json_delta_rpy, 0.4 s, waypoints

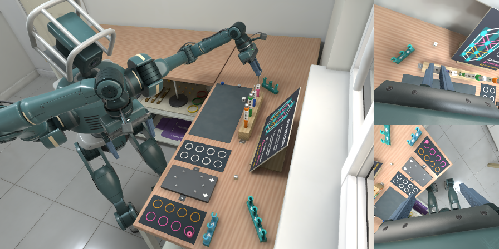R 416 -17 1100, 0 0 -100, 0 -100 0, 110. L 270 660 944, 49 17 -86, 50 -86 11, 16. Base. Camera 955 -133 1638, -63 35 -69, 59 80 -13

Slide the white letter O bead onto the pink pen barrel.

{"right": {"position": {"x": -0.1, "y": -0.1, "z": 0.0}}, "left": {"position": {"x": -0.5, "y": -0.1, "z": -4.9}, "grip": 0.00}, "base": {"forward": -0.1, "left": 0.0, "turn_left": 0.0}}
